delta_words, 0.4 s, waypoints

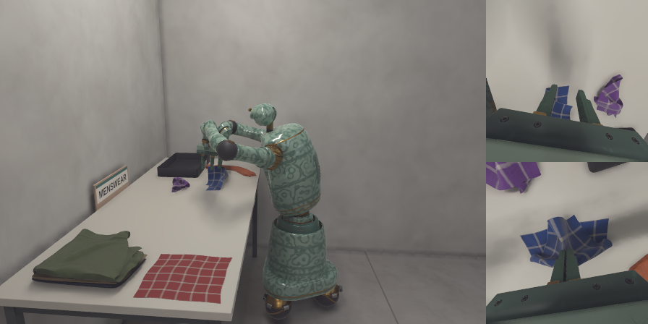R -138 551 2014, -14 99 2, 13 0 99, 2. L -190 506 1832, -8 100 2, -96 -8 26, 38. Base. Camera 1436, 0 25 97, 100 0 0

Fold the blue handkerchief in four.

R left 15 up 64 away 24 tipaway 2 tipleft 2 close 1 L right 0 B500500500
